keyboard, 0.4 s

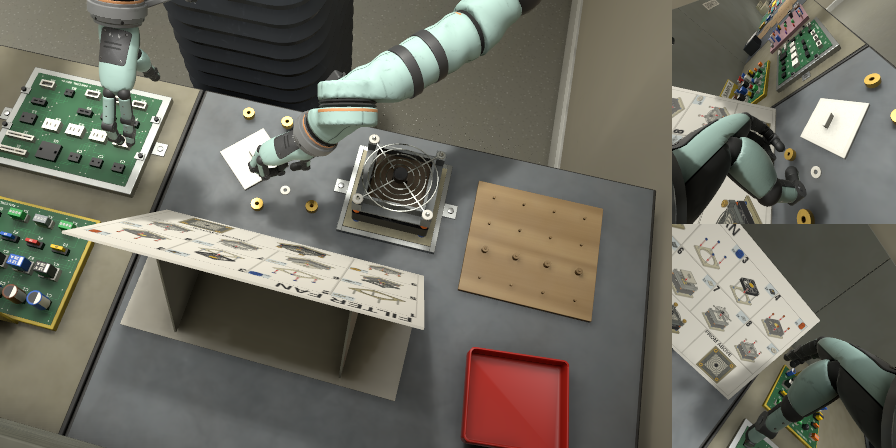R -252 689 458, 0 100 0, -25 0 -97, 81, tips 13 -10 103, 18 89 104, 3 90 105. L -85 870 458, 0 100 0, 98 0 19, 14, tips 14 -21 91, 14 -58 92, 5 -37 62. Base. Camera 933, 0 92 39, 100 0 0

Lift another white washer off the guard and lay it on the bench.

L> d69 r34 w23 q11
